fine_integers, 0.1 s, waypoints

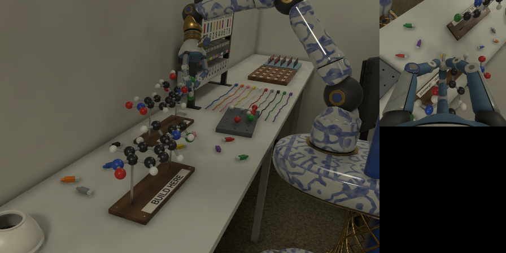R 523 86 988, -26 51 -82, 91 40 -4, 12, tips 0 -14 146, 13 7 146, -12 7 146. Base. Camera 74 1204 1306, 34 -87 -36, -92 -39 7
52287,8562,98828,-14291,-21561,-3939,1244,0,-1370,14603,1311,726,14597,-1217,686,14628,0,0,0

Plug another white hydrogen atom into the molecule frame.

53918,16262,98376,-11173,-21758,-5874,32,0,-128,13998,-225,-99,13714,444,-234,13646,-11,-79,1
